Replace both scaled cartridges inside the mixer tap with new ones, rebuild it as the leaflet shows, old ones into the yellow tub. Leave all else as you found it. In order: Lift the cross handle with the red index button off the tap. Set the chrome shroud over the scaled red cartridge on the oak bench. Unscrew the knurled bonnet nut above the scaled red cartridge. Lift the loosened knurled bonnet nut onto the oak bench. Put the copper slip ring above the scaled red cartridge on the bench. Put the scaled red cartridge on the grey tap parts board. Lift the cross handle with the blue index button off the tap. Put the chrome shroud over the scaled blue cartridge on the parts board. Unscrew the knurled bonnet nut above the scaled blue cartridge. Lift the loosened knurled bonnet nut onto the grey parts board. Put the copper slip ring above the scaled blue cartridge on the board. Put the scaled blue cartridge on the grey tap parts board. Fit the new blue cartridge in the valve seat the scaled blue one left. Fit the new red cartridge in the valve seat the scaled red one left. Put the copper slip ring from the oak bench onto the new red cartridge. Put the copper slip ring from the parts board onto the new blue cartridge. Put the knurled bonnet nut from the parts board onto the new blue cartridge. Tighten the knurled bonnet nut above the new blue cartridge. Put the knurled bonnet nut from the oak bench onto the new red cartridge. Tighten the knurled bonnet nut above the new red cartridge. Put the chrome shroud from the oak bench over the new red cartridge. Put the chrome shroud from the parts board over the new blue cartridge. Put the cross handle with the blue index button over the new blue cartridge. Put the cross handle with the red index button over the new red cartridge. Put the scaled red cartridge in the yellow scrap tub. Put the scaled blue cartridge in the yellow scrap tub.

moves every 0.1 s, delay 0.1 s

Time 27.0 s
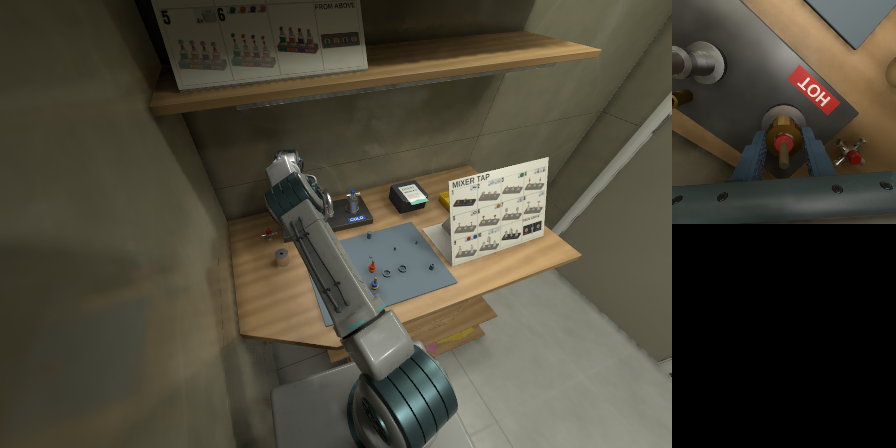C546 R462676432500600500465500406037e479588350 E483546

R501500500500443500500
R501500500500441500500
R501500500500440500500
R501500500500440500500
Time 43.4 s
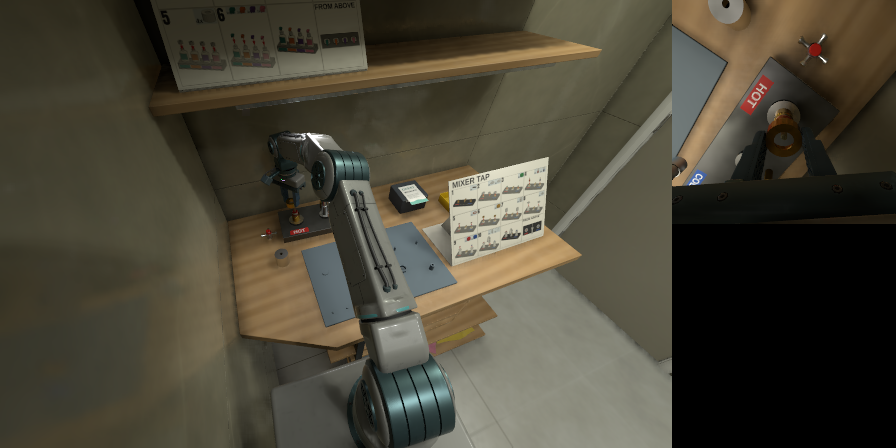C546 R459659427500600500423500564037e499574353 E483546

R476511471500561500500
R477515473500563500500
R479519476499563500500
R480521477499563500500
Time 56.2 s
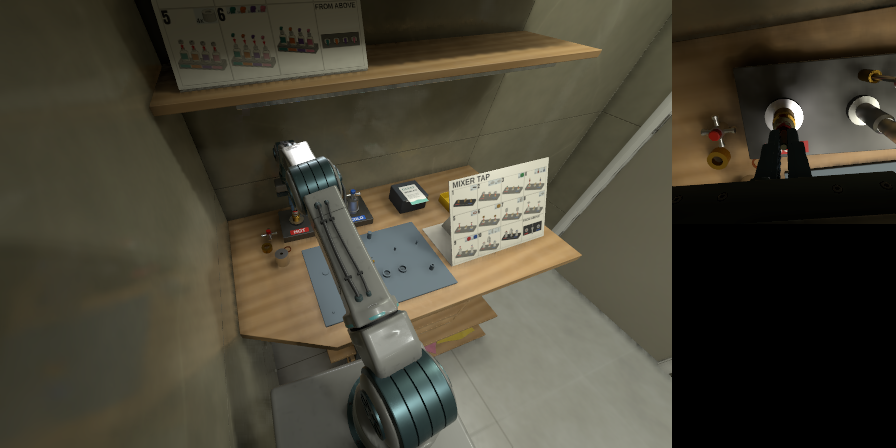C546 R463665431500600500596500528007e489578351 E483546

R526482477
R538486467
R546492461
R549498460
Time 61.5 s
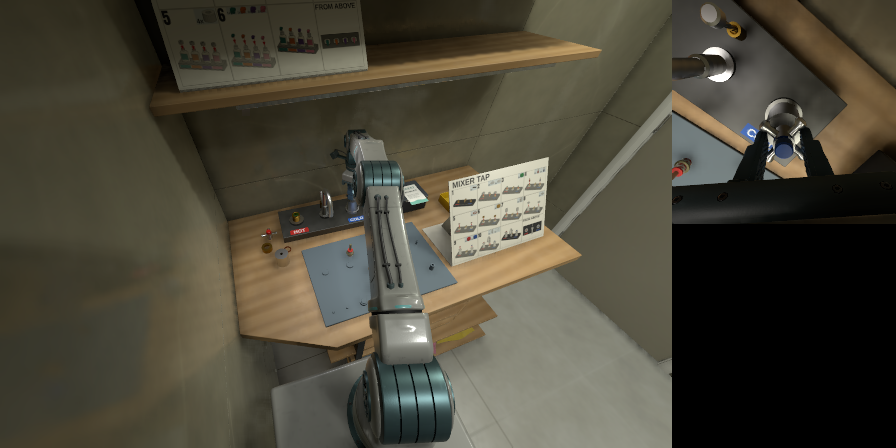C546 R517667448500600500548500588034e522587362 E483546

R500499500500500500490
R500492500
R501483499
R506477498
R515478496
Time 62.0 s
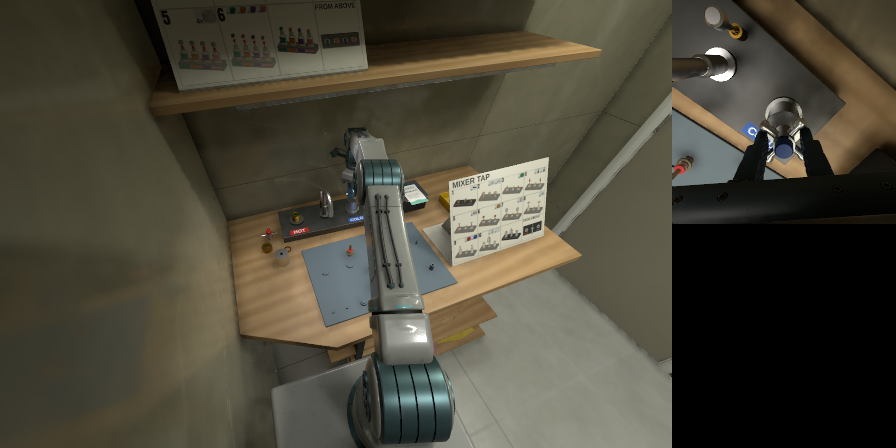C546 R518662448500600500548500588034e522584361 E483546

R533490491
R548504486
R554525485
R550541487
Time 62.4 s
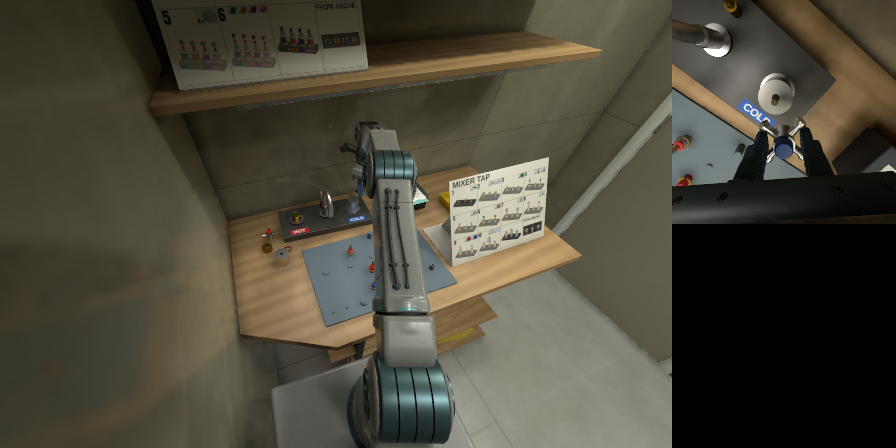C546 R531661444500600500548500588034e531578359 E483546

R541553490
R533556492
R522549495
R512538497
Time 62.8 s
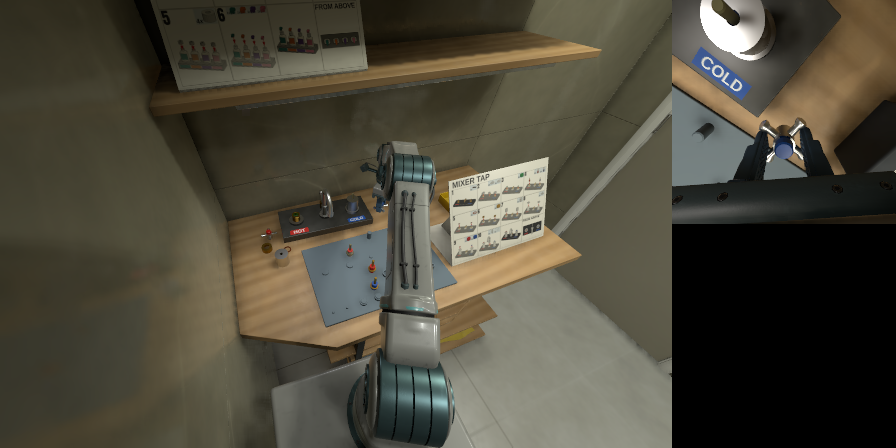C546 R547682440500600500548500588034e538586361 E483546

R504524500
R501515500
R500507500
hold
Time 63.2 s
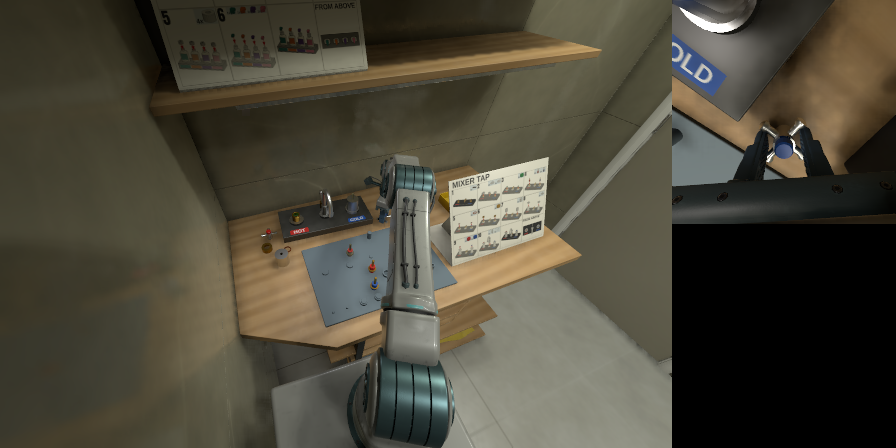C546 R549691440500600500548500588034e539591362 E483546

hold
R499502500500500500516
hold
hold
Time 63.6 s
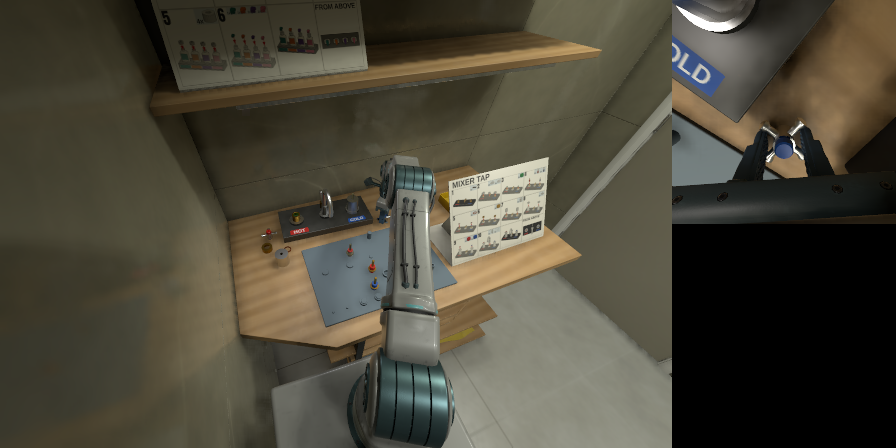C546 R549691440500600500548500588050e539591363 E483546

hold
R500494499
R500482500
R500472500
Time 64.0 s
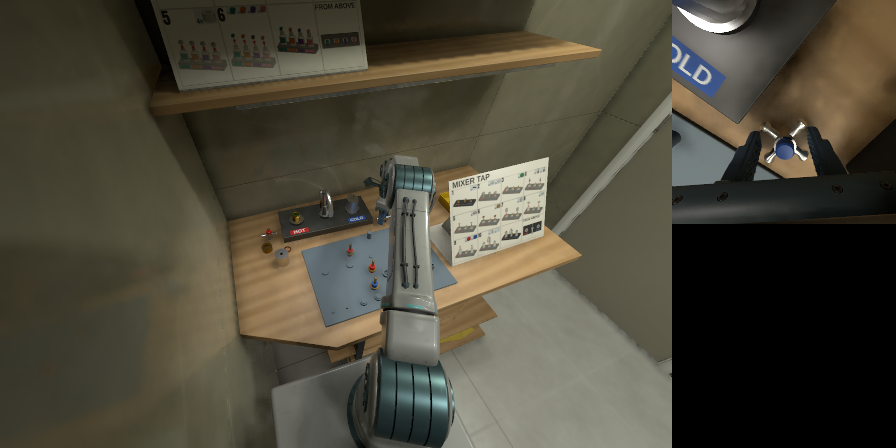C546 R549689439500600500548500588050e539589362 E483546

R498470501500502500500
R492469503499507500512
R482462507499516500500
R471456509500526500500
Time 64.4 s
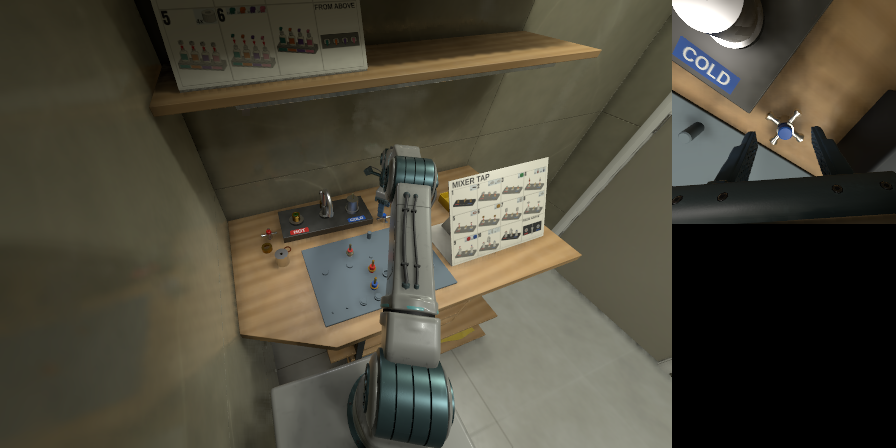C546 R546676441500600500557500582062e536583360 E483546

R460454510500534500500
R451461510500537500500
R445476512499536500500
R449492511499530500500
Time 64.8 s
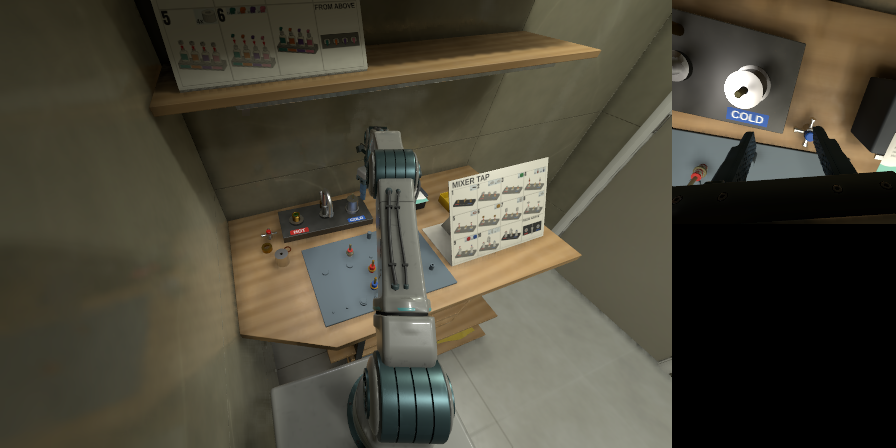C546 R528660445500600500588500547062e524580360 E483546

R463507509500520500500
R481510506500511500500
R493507502
hold
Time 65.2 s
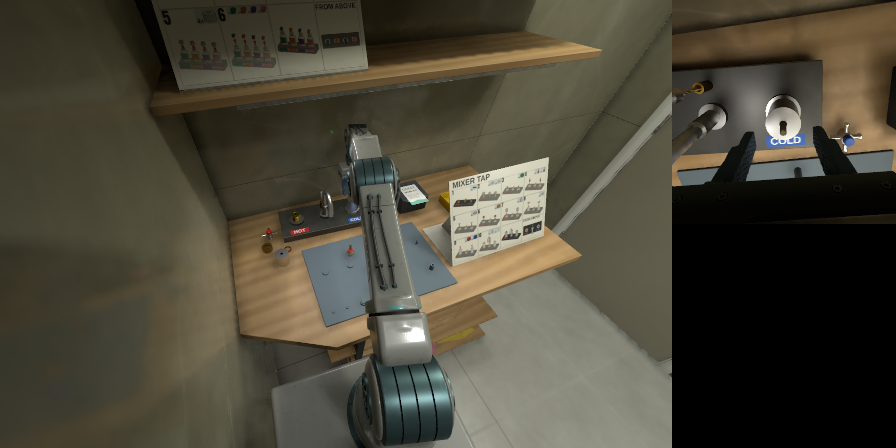C546 R517663448500600499596500528062e519586362 E483546

hold
hold
R500508500
R500517500
R500526500
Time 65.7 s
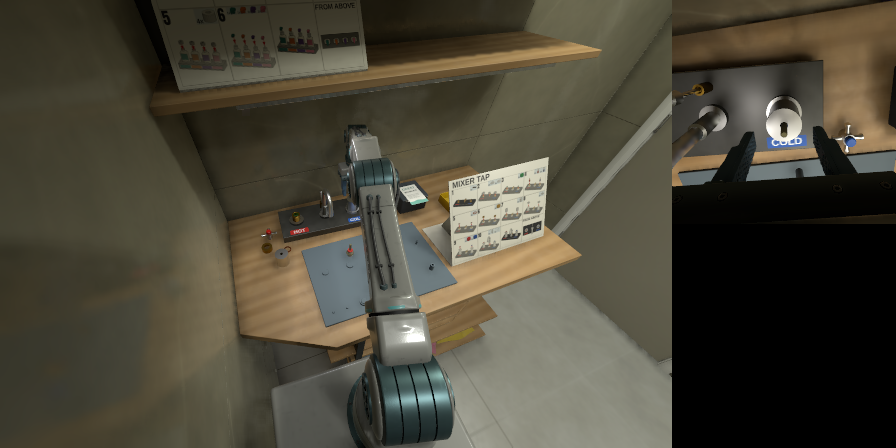C546 R517665448500600500596500528062e519587362 E483546

R500527500
R500522500
R500514500501500500500
hold
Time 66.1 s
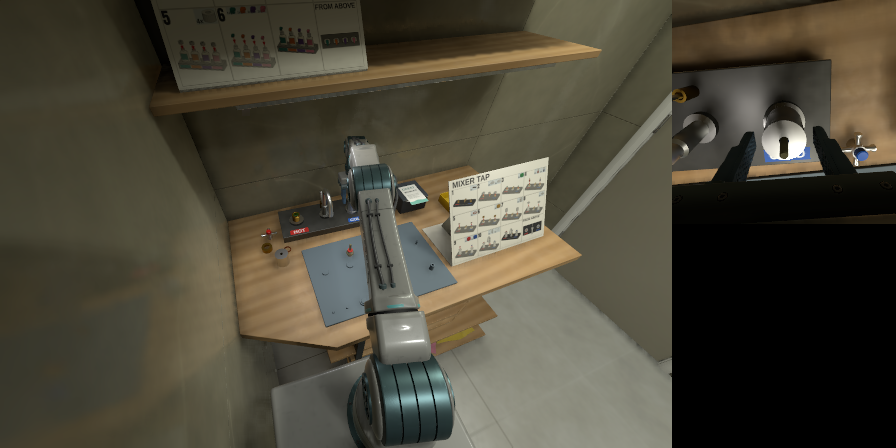C546 R517674448500600499596500529062e519591363 E483546

R500502499500500500460
R500500500500500500460
R500501500500500500460
R500500500500500500490
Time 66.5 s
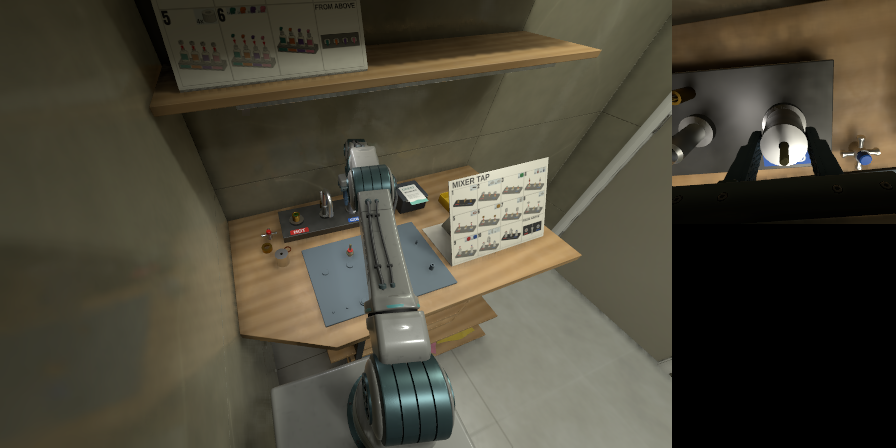C546 R517675448500600500596500529046e518591363 E483546

R500499500500500500490
R500492500500500500490
R500482500
R501469500
R501461500
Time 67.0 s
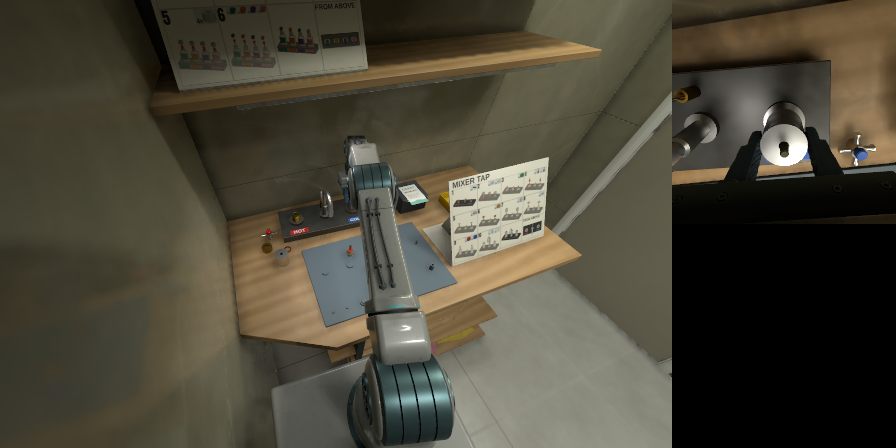C546 R517669448500600500596500529046e519588362 E483546

R501460500
R501464497
R506473485
R513483469e500450477
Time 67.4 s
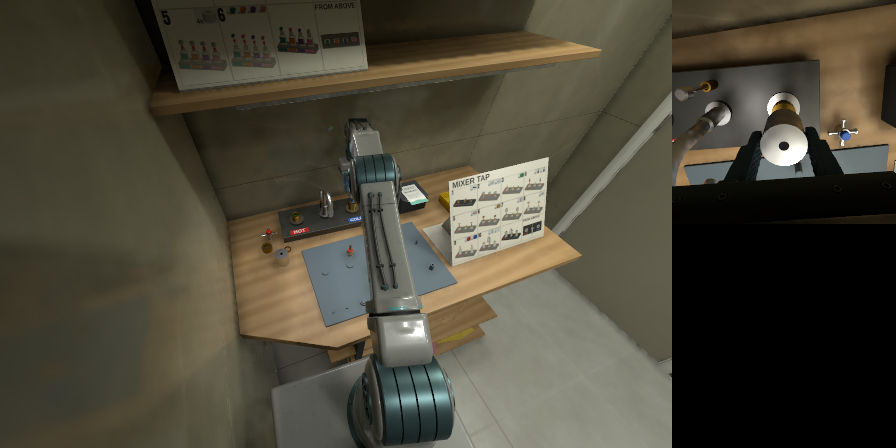C546 R518655446500600500596500529046e519579359 E483546

R518499452
R519512443
R520523441
R521530441
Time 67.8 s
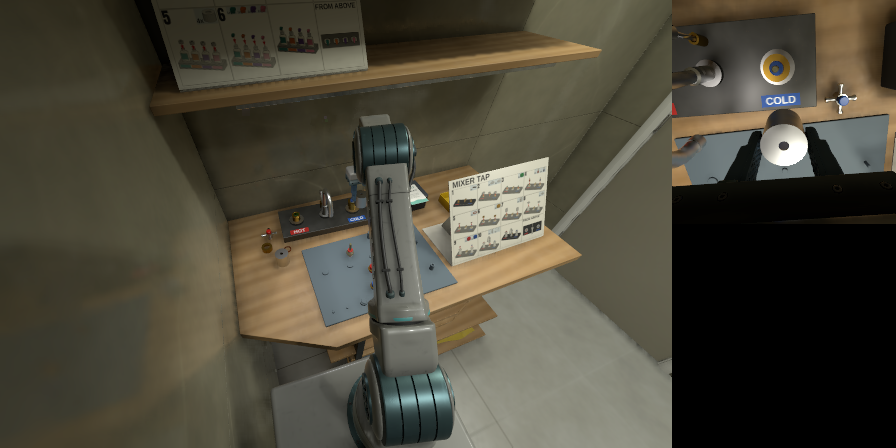C546 R525658426500600501596500528046e520558347 E483546

R523535444
R523536449
R519532463
R514528478
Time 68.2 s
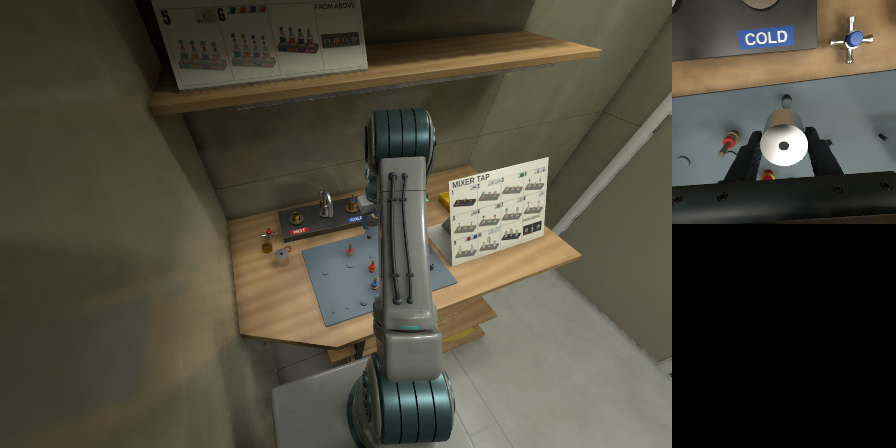C546 R534672406500600500596500528046e525552343 E483546

R507527490
R502528497
R500523499
R500515500
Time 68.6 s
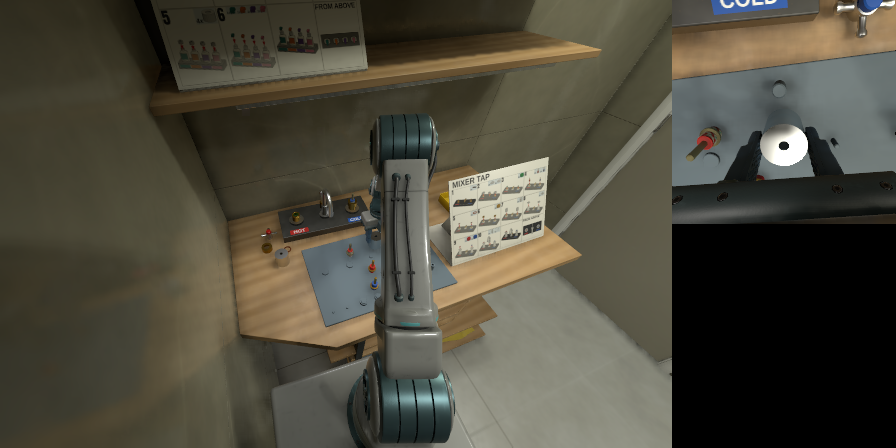C546 R536682403500600500596500528046e526557347 E483546

R500507500
hold
hold
R500503500500500500517
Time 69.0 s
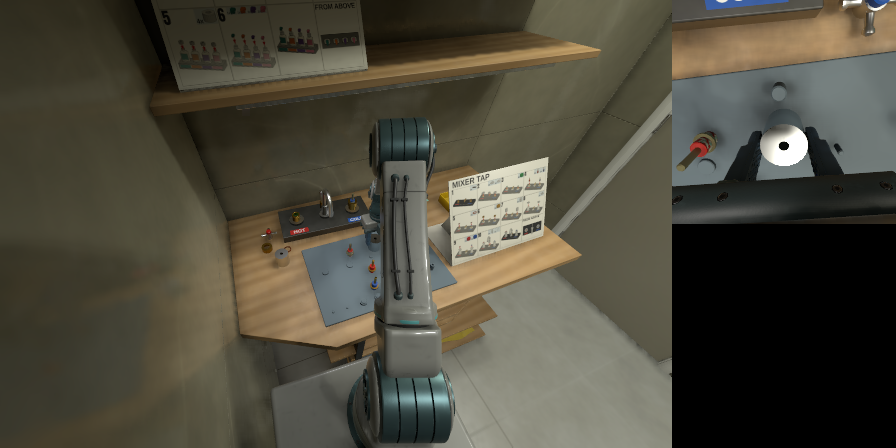C546 R536684403500600500596500528046e526558347 E483546

hold
hold
R500499500
R500494500
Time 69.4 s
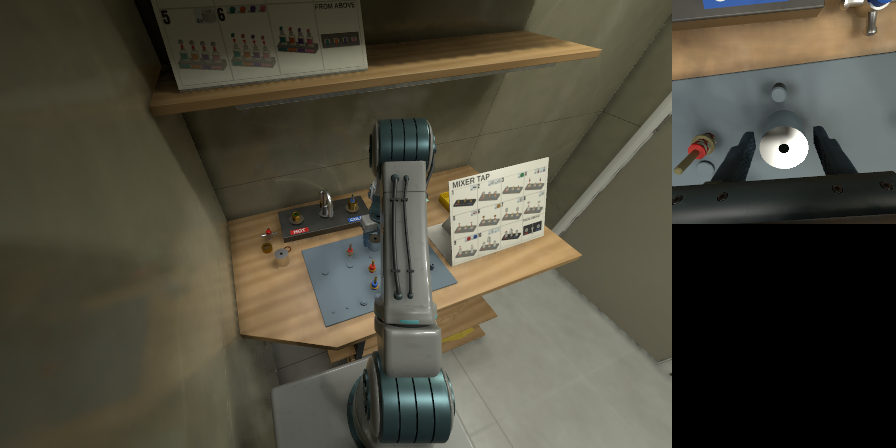C546 R536684403500600500596500528063e526558348 E483546

R500484500
R499476503500505500500
R496473509500514500500
R492475519500527500492
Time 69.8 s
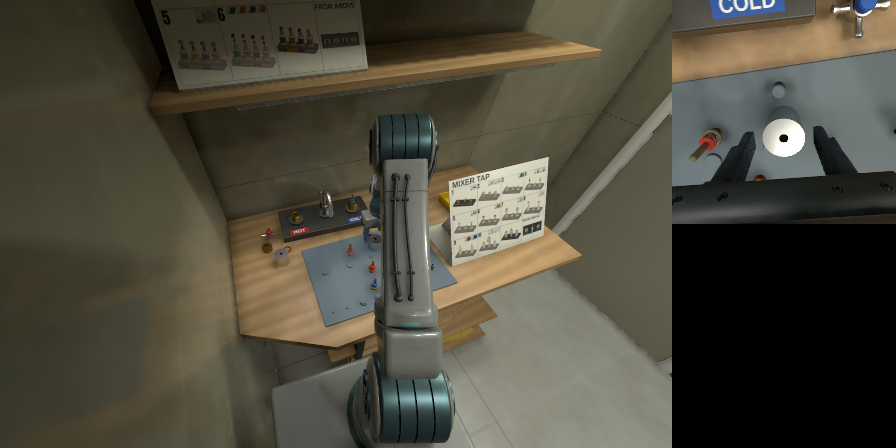C546 R535675406500600500599500516060e525554345 E483546

R489477529500542500500
R486479534500553500500
R484481536500559500500
R484482535500560500500
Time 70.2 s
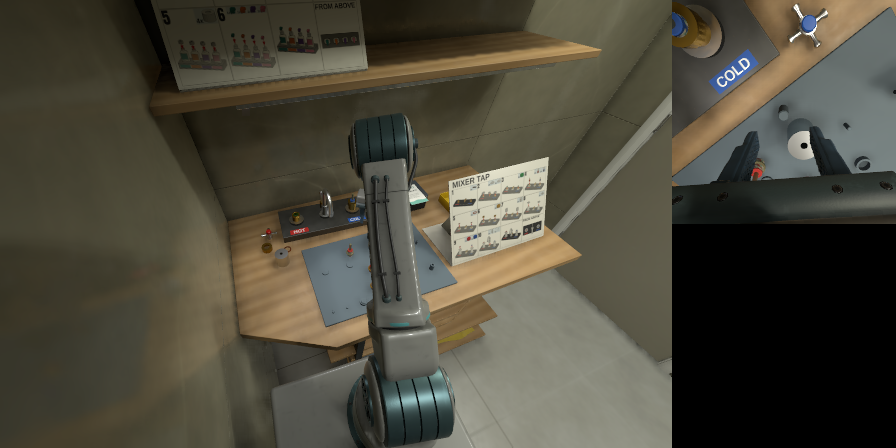C546 R530668417500600500590500456055e515558347 E483546

R485483534500561500500
R485485533500561500500
R484487534500561500500
R484489536500560500500
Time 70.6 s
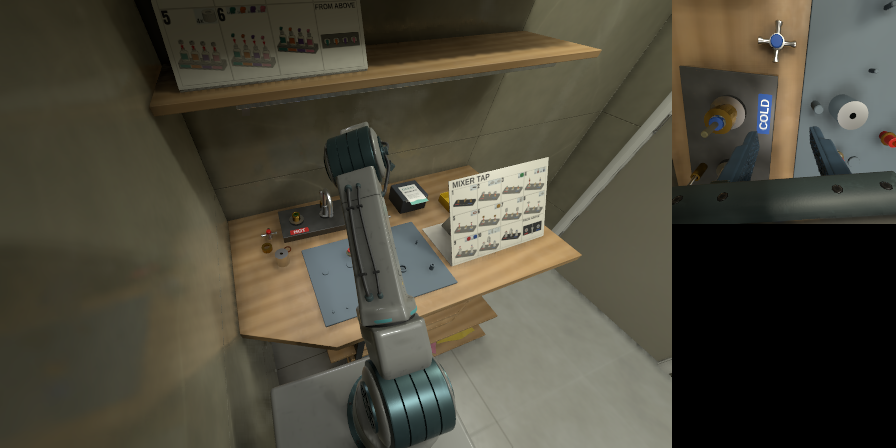C546 R524661431500600500527500404055e507568352 E483546

R483493540500559500500
R485500538500554500500
R489510532501543500500
R494520522501529500500
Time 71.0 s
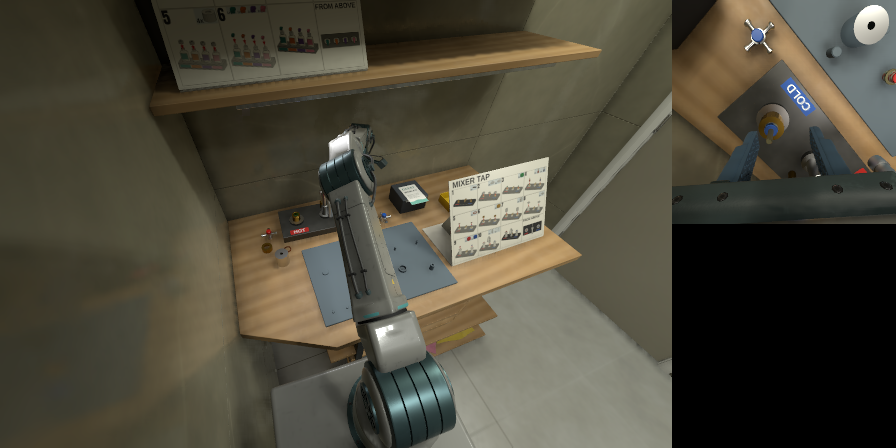C546 R518661445500600499456500410055e506585360 E483546

R497529510
R500532503
R500529500
R500520500
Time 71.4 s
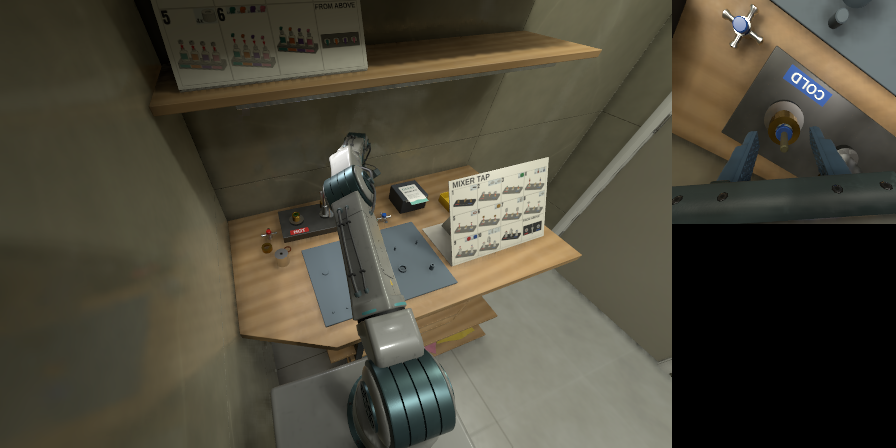C546 R517672448500600500446500416055e507594363 E483546

R500510500
R500503500500501500500
hold
hold
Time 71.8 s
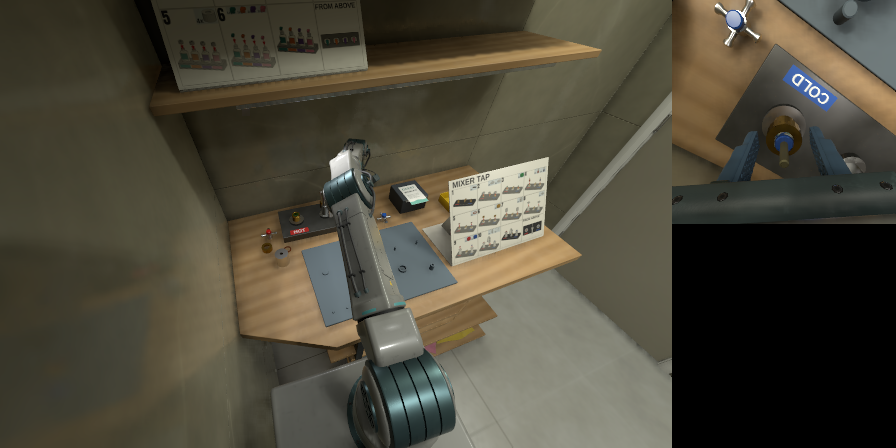C546 R517675448500600500445500417055e507596363 E483546

R500502500
R499504500
hold
R500501501500499500460
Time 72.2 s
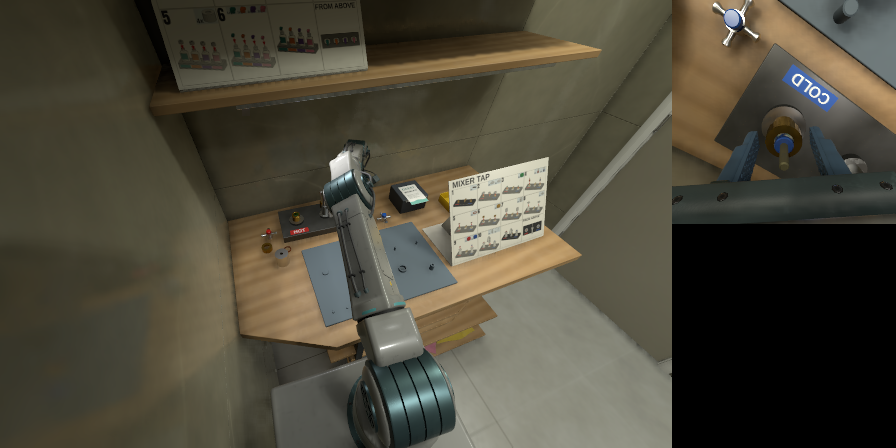C546 R517676448500600500445500417055e507596363 E483546

R500499501500499500460
R500500500500500500460
R500500500501500500490
R500500500501498500490
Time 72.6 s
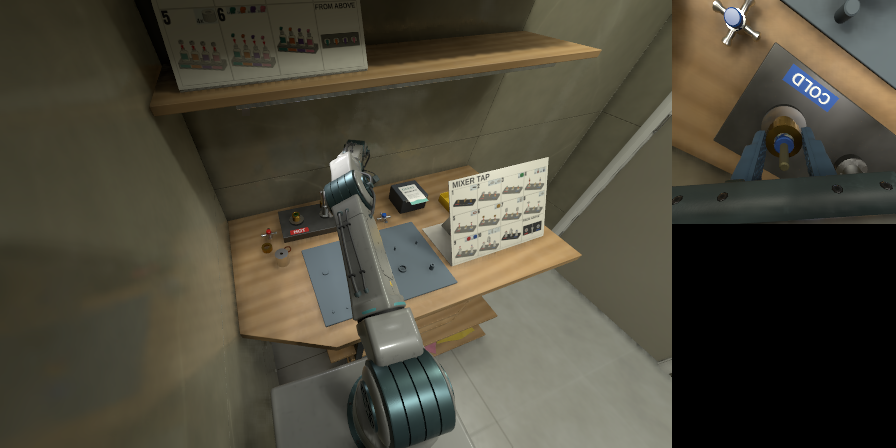C546 R517676448500600500446500416037e507596363 E483546

R500500500500489500490
R500500500500476500500
R500500500500460500500
R500500500500448500500
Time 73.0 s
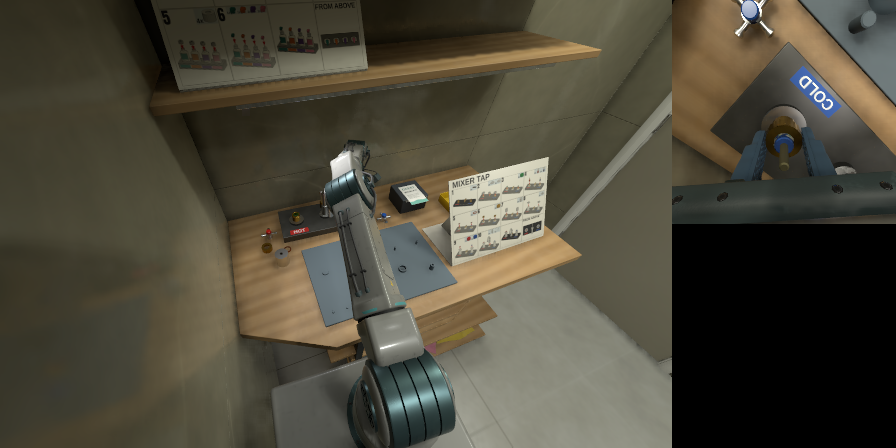C546 R517676448500600500473500404037e508596363 E483546

R501500500500442500500
R501500500500440500500e504497499
R501500500500440501500
R501500500500440501500
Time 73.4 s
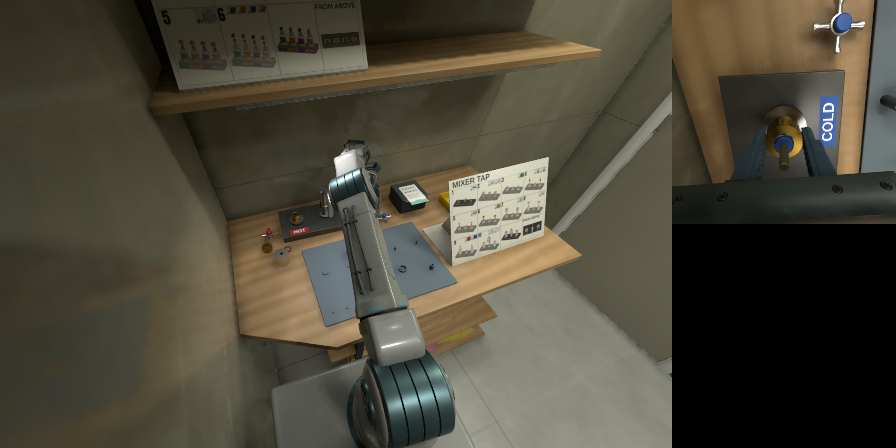C546 R517676448500600500551500414037e510595363 E483546

R500500500501440500500
R500500500501440500500
R500500500501440501500
R500500500500440501500
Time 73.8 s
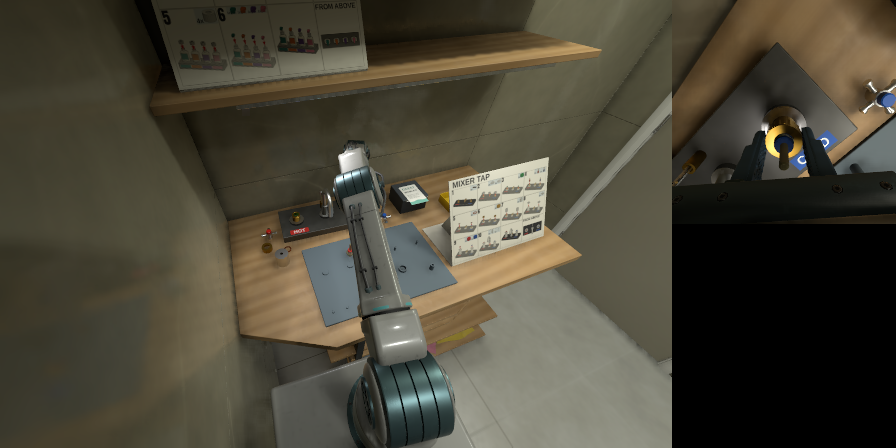C546 R517676448500600500598500479037e513593363 E483546

R500500500500440501500
R500500500500441500500
R500500500500441500500
R501500500500440500500
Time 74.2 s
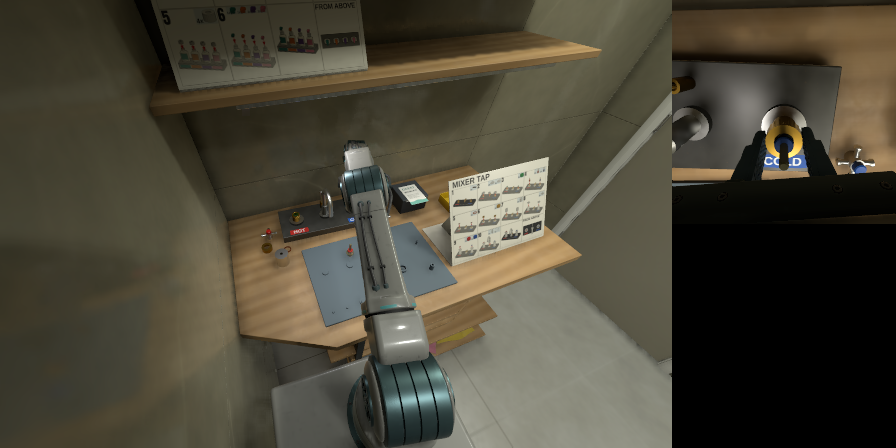C546 R517676448500600500582500557037e516592363 E483546

R501500500500440500500
R501500500500440501500e505499499
R500500500500440501500
R500500499500440500500
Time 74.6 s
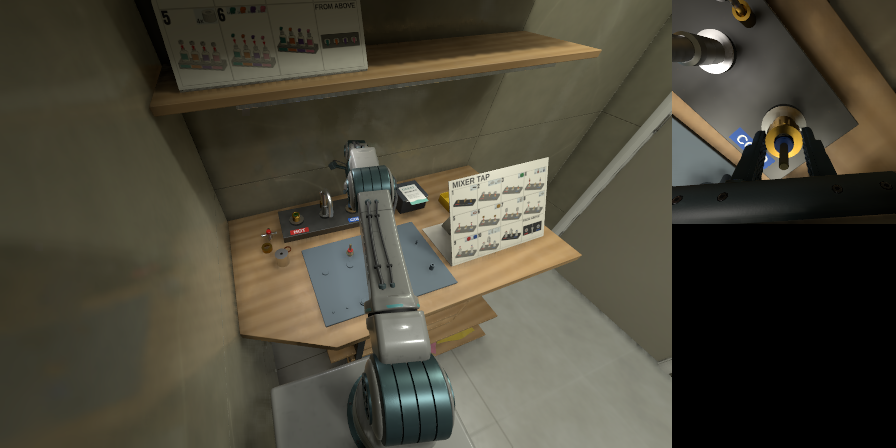C546 R517676448500600500513500599037e519592364 E483546

R500500499501440500500
R500500499501440500500
R500500499501442500500
R501499499500446500500
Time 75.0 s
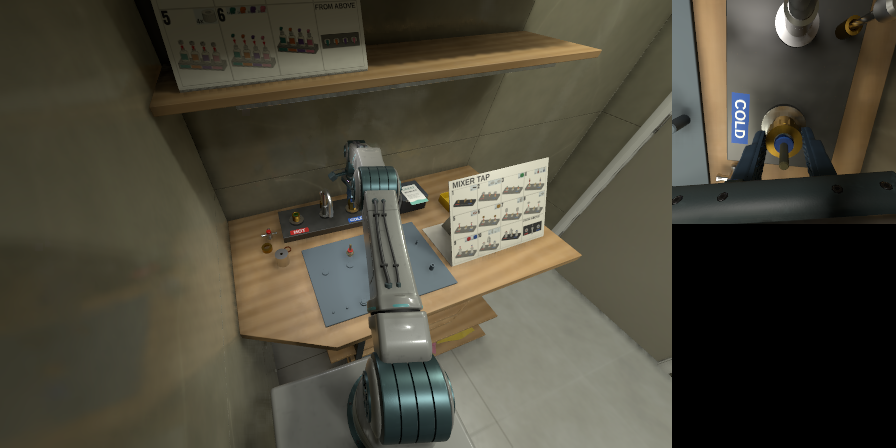C546 R517676448500600500437500577037e522592364 E483546

R501499499500457500500
R501499499500470501517
R501500499500484500500
hold
